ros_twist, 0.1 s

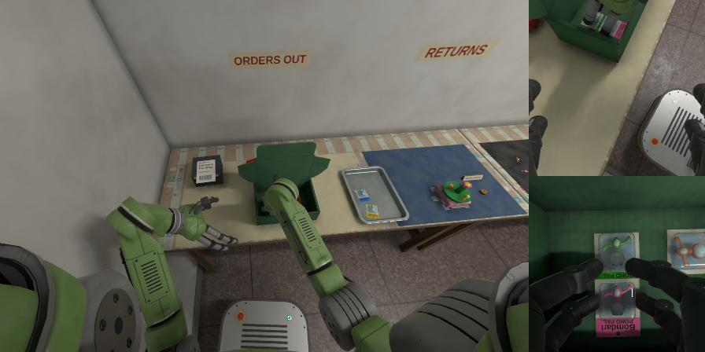R 500 -28 828, 38 4 -93, 12 -99 0, 18, tips 18 -19 145, 18 15 144, -18 23 146, -18 -24 146. L 356 144 972, 33 -51 -80, -86 -50 -4, 126, tips 18 74 147, 18 -74 147, -18 -74 147, -18 74 147. Base. Camera 105 2 1566, 59 2 -81, 3 -100 0

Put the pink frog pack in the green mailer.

right_twist: {linear: {x: 0.000, y: 0.000, z: 0.000}, angular: {x: 0.00, y: 0.00, z: 0.00}}
right_gripper: {position: 0.042}
right_thumb: {thumb_x: 0.000, thumb_y: 0.000, thumb_z: 0.000}
right_index: {index_x: 0.000, index_y: 0.000, index_z: 0.000}
right_middle: {middle_x: 0.000, middle_y: 0.014, middle_z: 0.000}
right_ring: {ring_x: 0.000, ring_y: -0.016, ring_z: 0.000}
left_twist: {linear: {x: 0.000, y: 0.000, z: 0.000}, angular: {x: 0.00, y: 0.00, z: 0.00}}
left_gripper: {position: 0.126}
left_thumb: {thumb_x: 0.000, thumb_y: 0.000, thumb_z: 0.000}
left_index: {index_x: 0.000, index_y: 0.000, index_z: 0.000}
left_middle: {middle_x: 0.000, middle_y: 0.000, middle_z: 0.000}
left_ring: {ring_x: 0.000, ring_y: 0.000, ring_z: 0.000}
cmd_vel: {linear: {x: 0.000, y: 0.000}, angular: {z: 0.00}}
